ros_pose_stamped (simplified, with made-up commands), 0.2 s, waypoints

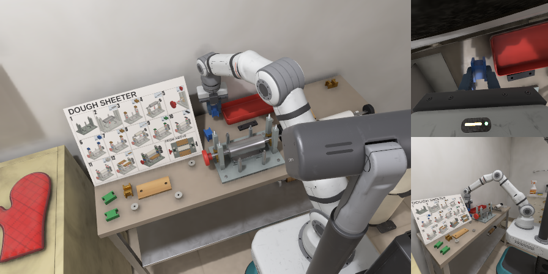R 646 166 826, 0 0 -100, -14 -99 0, 26. Base. Camera -227 367 1697, 65 -11 -75, -28 -95 -10
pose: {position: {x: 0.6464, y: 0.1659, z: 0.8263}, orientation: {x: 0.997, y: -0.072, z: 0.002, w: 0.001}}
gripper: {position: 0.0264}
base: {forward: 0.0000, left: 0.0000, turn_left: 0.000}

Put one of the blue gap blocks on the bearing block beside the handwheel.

pose: {position: {x: 0.6172, y: 0.1731, z: 0.8690}, orientation: {x: 0.998, y: -0.059, z: 0.003, w: 0.001}}
gripper: {position: 0.0004}
